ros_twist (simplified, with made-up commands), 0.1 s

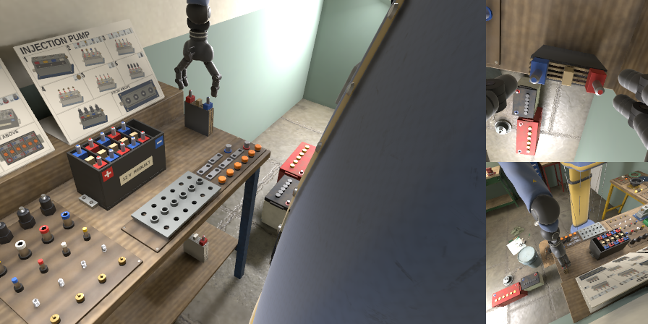R 739 -712 1010, -1 0 -100, 100 2 -1, 107, tips 0 -65 177, 15 64 178, -15 64 178. Base. Camera 133 282 1565, 29 -74 -61, -90 -43 9

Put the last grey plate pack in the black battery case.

twist: {linear: {x: 0.000, y: 0.003, z: -0.085}, angular: {x: 0.00, y: 0.00, z: 0.00}}
gripper: {position: 0.107}
thumb: {thumb_x: 0.000, thumb_y: 0.000, thumb_z: 0.000}
index: {index_x: 0.000, index_y: 0.000, index_z: 0.000}
middle: {middle_x: 0.000, middle_y: 0.000, middle_z: 0.000}
cmd_vel: {linear: {x: 0.000, y: 0.000}, angular: {z: 0.00}}
